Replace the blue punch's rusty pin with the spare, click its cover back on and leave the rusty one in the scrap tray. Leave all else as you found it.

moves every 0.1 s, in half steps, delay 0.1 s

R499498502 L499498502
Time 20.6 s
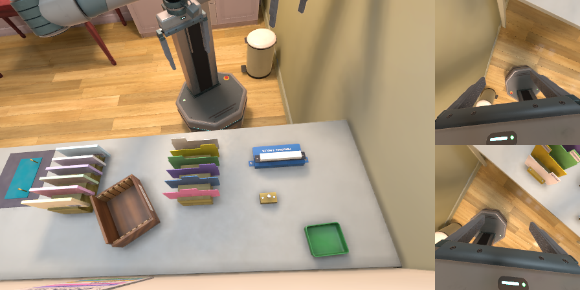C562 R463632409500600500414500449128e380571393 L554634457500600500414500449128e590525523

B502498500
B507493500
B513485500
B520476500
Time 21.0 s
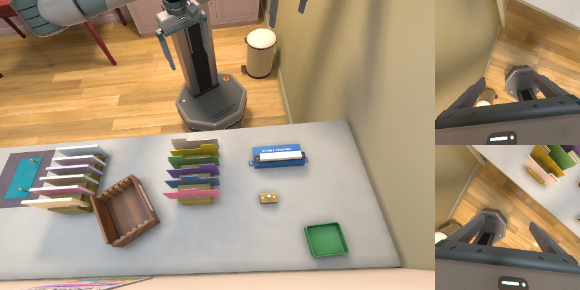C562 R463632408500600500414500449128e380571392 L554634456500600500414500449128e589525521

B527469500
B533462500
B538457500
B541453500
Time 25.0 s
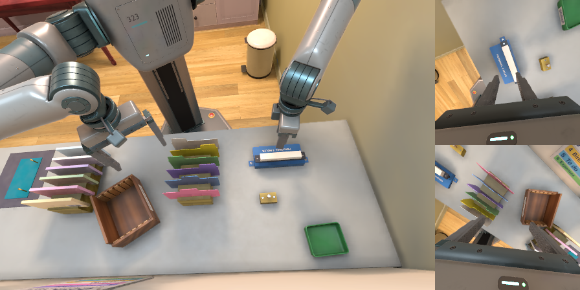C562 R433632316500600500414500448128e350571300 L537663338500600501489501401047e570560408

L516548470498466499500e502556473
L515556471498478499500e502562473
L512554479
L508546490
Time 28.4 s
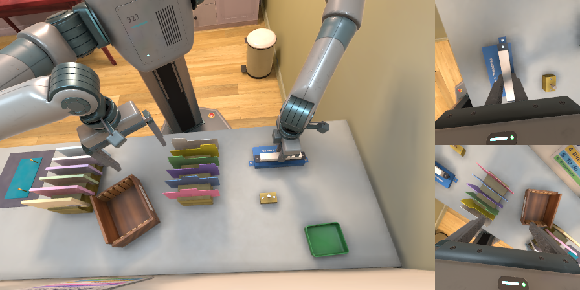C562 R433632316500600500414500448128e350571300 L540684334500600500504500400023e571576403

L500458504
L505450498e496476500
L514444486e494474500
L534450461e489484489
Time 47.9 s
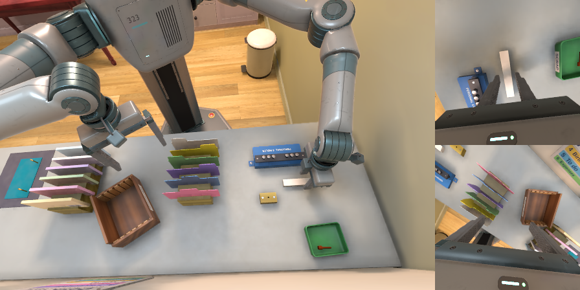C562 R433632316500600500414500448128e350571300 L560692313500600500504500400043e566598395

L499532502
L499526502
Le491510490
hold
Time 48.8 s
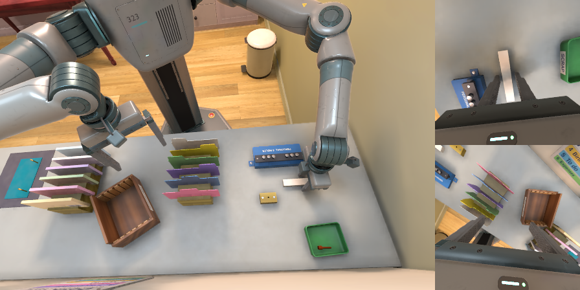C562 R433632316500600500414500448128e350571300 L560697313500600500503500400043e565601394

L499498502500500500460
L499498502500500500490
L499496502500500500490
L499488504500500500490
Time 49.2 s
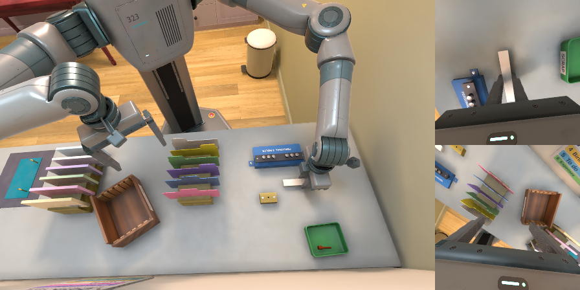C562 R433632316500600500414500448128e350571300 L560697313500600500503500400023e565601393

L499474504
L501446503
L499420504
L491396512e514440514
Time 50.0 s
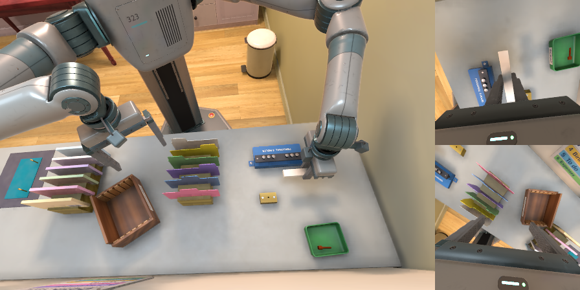C562 R433632316500600500414500448128e350571300 L556677317500600499503499400023e569589398

L414486598501498503500e531480548
L424508587e523492536
L439528571e515510523
L460542545e507524509
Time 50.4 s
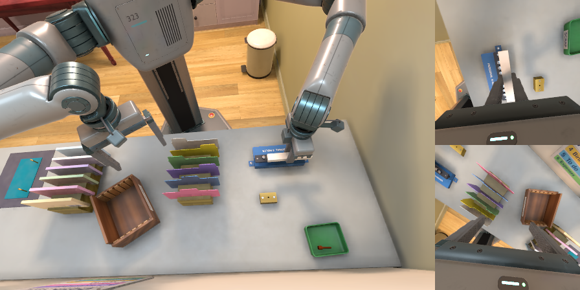C562 R433632316500600500414500448128e350571300 L543676332500600500504500400023e575584407

L480548525e500528496
L491544512
L496536505
L499522504
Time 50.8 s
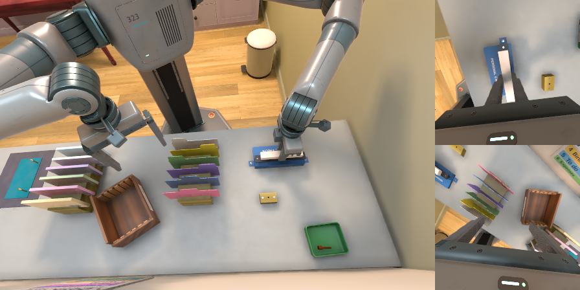C562 R433632316500600500414500448128e350571300 L540683335499600500504500400023e575587408

hold
hold
hold
hold
L501508503
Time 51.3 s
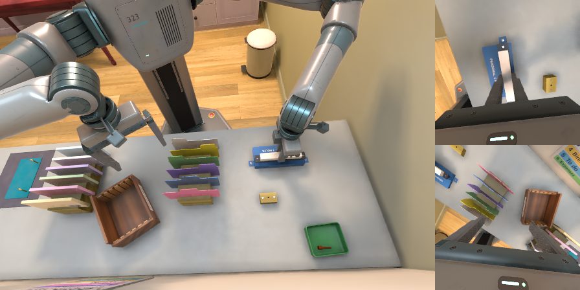C562 R433632316500600500414500448128e350571300 L540685335499600500504500400023e575589407

L501518503
L501526503
L501530503
L500530504
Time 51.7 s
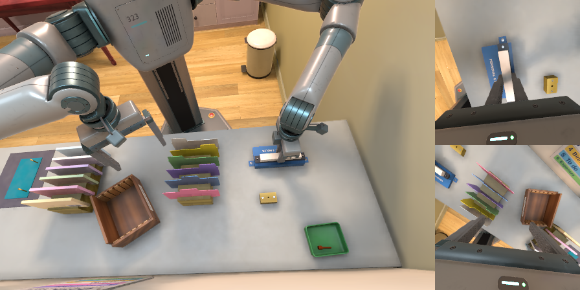C562 R433632316500600500414500448128e350571300 L540687334500600500504500400023e575590407

L500530504
L500530504
hold
hold
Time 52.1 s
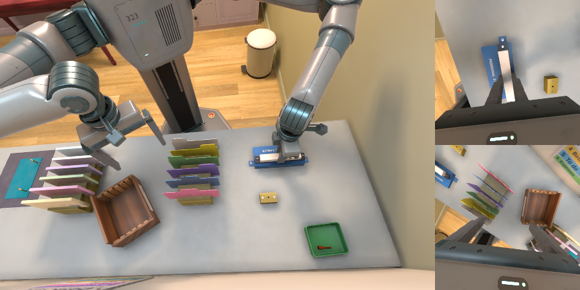C562 R433632317500600500414500448128e350571300 L540687334500600500504500400023e575591406

L500518504
L500508504
L500496504
L500484504
L500480504
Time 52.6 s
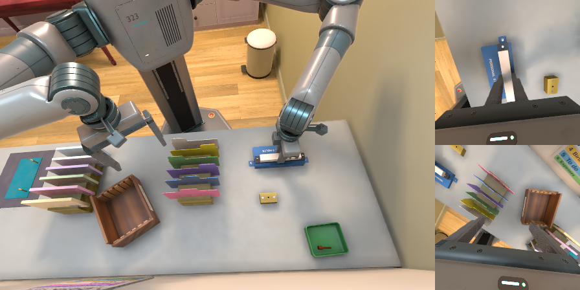C562 R433632316500600500414500448128e350571300 L540687334500600500504500400023e575590407

L500482504
hold
hold
hold
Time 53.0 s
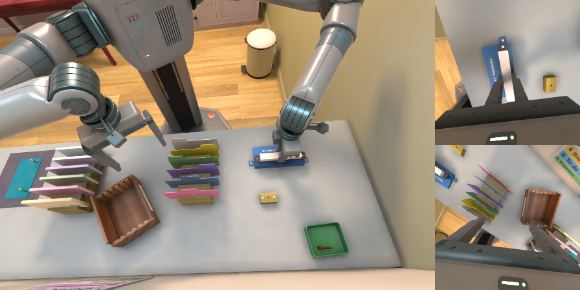C562 R433632316500600500414500448128e350571300 L540685334500600500504500400023e575590407

L499496504
hold
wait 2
L500498504500500500518
hold
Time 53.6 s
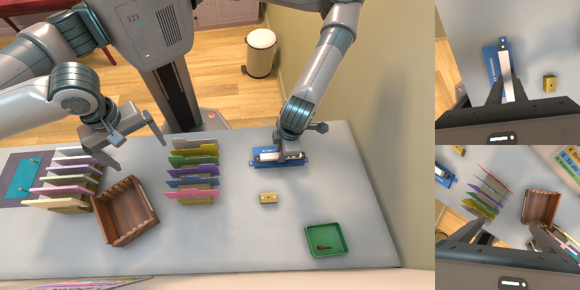C562 R433632316500600500414500448128e350571300 L540685335500600500504500400038e575590407

hold
hold
L500498500
L499488502
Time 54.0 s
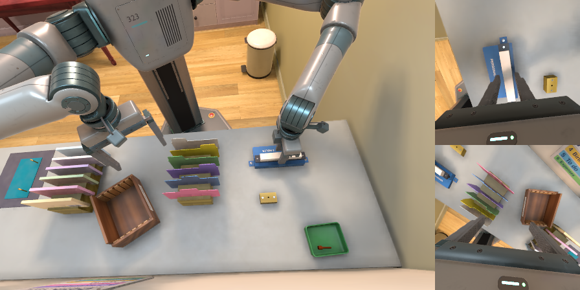C562 R433632316500600500414500448128e350571300 L540685335500600500504500400041e575590408

L499474502
L499448502
L499426502
L499410502
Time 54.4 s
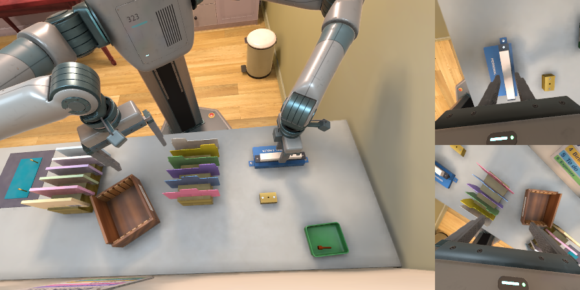C562 R433632316500600500414500448128e350571300 L540679335500600500504500400041e576587408

L499404502e499448508
L499416502
L499436504
L499460504
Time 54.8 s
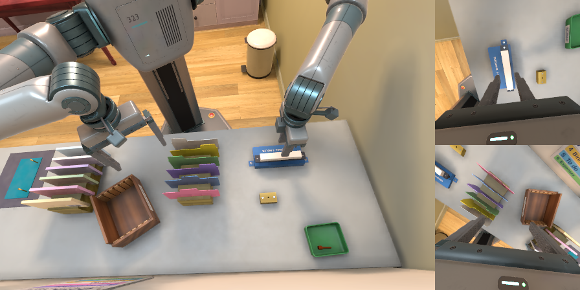C562 R433632316500600500414500448128e350571300 L540666335500600500504500400041e576579410

hold
hold
hold
hold
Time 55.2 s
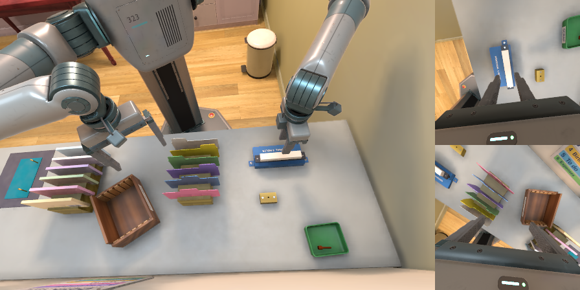C562 R433632316500600500414500448128e350571300 L540664335500600500504500400041e576578410

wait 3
L498500499
hold
hold
L499498502
hold
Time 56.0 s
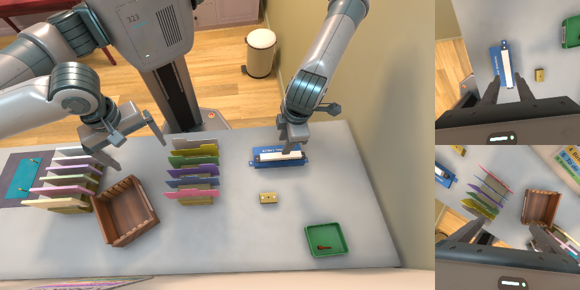C562 R433632316500600500414500448128e350571300 L540664334500600500504500400041e576578410

hold
hold
hold
hold
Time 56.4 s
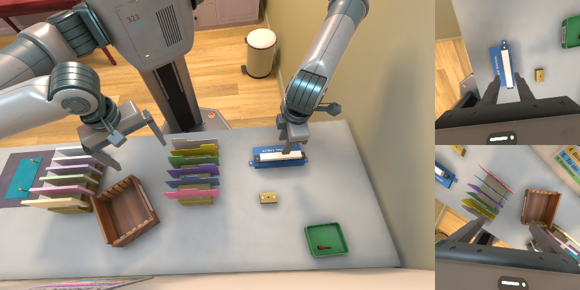C562 R433632316500600500414500448128e350571300 L540664334500600500504500400041e576578410

hold
hold
hold
hold
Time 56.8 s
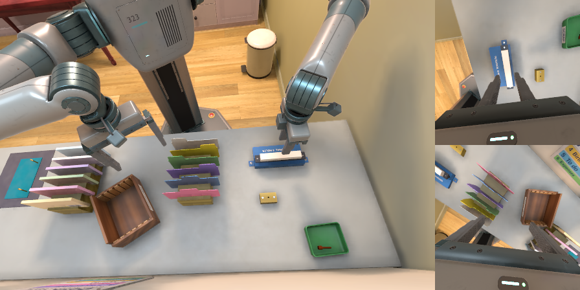C562 R433632316500600500414500448128e350571300 L540664334500600500504500400041e576578410

done
